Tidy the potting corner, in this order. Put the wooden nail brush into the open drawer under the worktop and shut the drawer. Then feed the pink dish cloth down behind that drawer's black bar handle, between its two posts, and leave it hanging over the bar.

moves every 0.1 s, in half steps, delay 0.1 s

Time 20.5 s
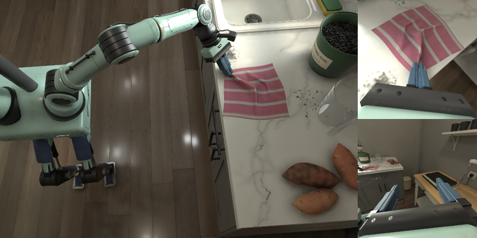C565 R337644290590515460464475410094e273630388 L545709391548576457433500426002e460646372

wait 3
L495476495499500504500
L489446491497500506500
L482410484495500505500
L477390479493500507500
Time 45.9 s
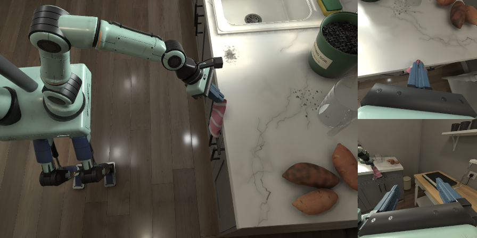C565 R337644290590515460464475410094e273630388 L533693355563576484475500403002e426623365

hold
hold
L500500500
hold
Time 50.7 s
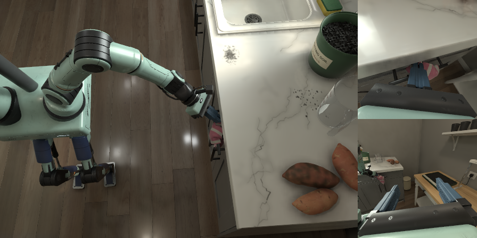C565 R337644290590515460464475410094e273630388 L536730353572562469461500408002e447636358

L514500435496484487500
L511502431497486492500
L508502435499490496500e495510457
L505502444498492498500e488514438
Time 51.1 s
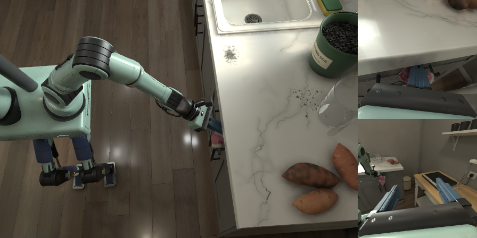C565 R337644290590515460464475410094e273630388 L539730342580555475470500405002e447638353

L502500452e482520423
L504498456501496496500e476524418
L504496452501496496500e472526420
L506498440e470530420
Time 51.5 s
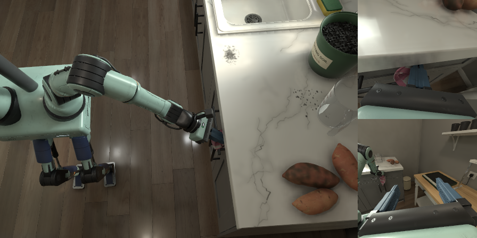C565 R337644290590515460464475410094e273630388 L540730333581554477473500404002e445641341

L505498426e468534421
L505498418e465536425
L505498414e466536433
L505498414e471534442
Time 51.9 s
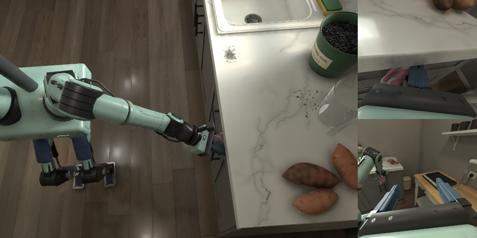C565 R337644290590515460464475410094e273630388 L541730321582553479475500403002e439646328

L505500418e474534448
L503502426e478532455
L502502440e482528465
L501500464
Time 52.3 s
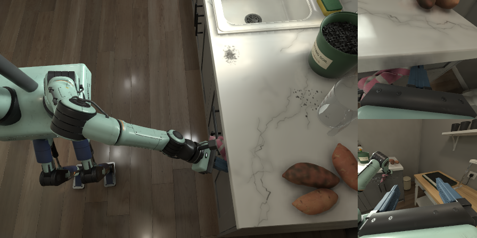C565 R337644290590515460464475410094e273630388 L542730306582553479475500403002e435652318

hold
hold
hold
hold
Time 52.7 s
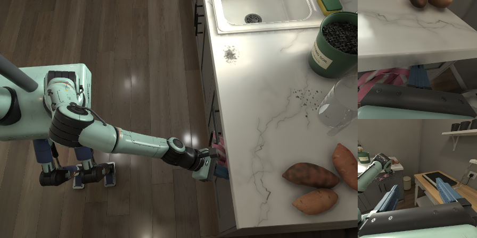C565 R337644290590515460464475410094e273630388 L542730301582553479475500403002e433654315

hold
hold
hold
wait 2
L501500526e500500500
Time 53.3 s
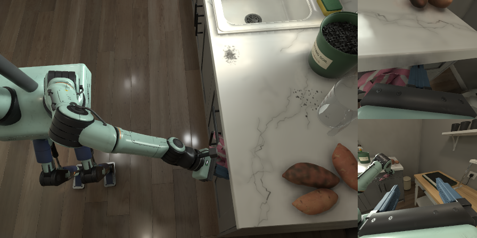C565 R337644290590515460464475410094e273630388 L542730301582553479475500403002e433654316

L499500554e502500500
L496500578500502500500e505496505
L495498584e512492514
L497498586500504500500
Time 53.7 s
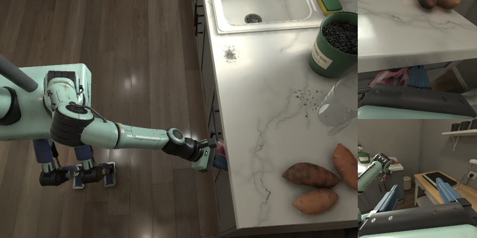C565 R337644290590515460464475410094e273630388 L541730311582553478474500403002e433654316

L497498586
L497498586500504500500
L495500584
L495500582
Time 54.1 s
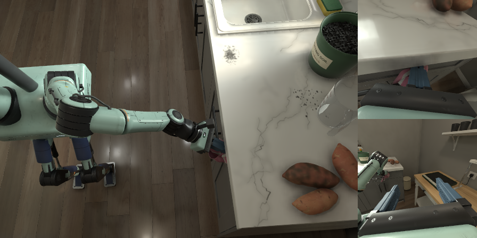C565 R337644290590515460464475410094e273630388 L541729326581553476472500404002e437651320

L494500578500502502500
L494500576500504502500
L494502576
L496502576
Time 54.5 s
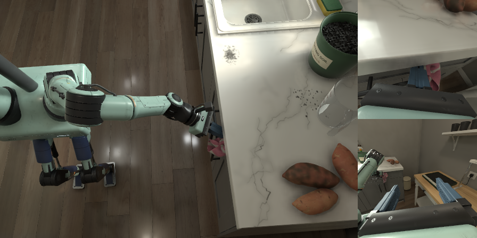C565 R337644290590515460464475410094e273630388 L540729341581553475470500405002e442649326

L496502576502502502500
L495500570
L496500562500502502500
L497500540
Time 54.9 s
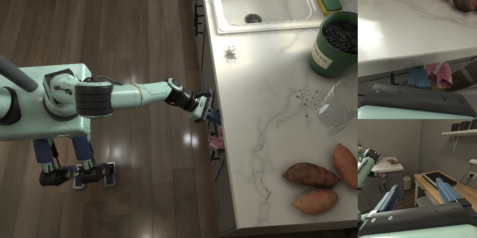C565 R337644290590515460464475410094e273630388 L539729354580554474469500405002e447649332

L499500520500502500500
hold
hold
hold
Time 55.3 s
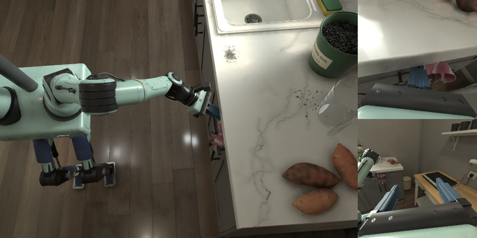C565 R337644290590515460464475410094e273630388 L538729358580554473468500405002e449649334

hold
hold
hold
hold
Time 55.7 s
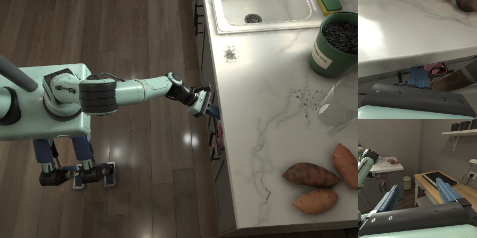C565 R337644290590515460464475410094e273630388 L539729357580554473468500405002e449649334

hold
hold
hold
hold
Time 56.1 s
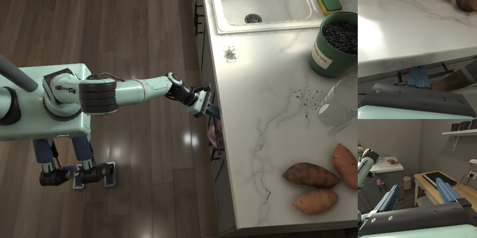C565 R337644290590515460464475410094e273630388 L539729357580554473468500405002e449649334

hold
hold
hold
hold
